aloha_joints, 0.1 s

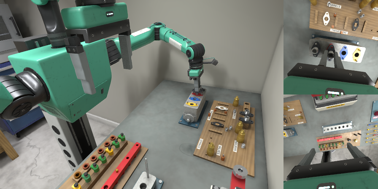R joints 144 40 -110 104 132 -97 59, 463 -188 474, 0 0 -100, 0 -100 0, 110. L joints 114 73 -121 114 88 -74 37, 521 418 146, 13 0 -99, -3 -100 0, 21. Torso joints 630. Base. Camera 674 -412 592, -47 73 -50, 87 49 -9
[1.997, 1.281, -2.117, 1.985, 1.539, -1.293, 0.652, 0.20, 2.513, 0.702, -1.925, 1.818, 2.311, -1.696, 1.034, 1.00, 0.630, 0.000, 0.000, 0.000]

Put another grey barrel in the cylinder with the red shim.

[1.967, 1.281, -2.129, 1.984, 1.515, -1.254, 0.657, 0.12, 2.511, 0.699, -1.926, 1.813, 2.311, -1.698, 1.032, 1.00, 0.630, 0.000, 0.000, 0.000]
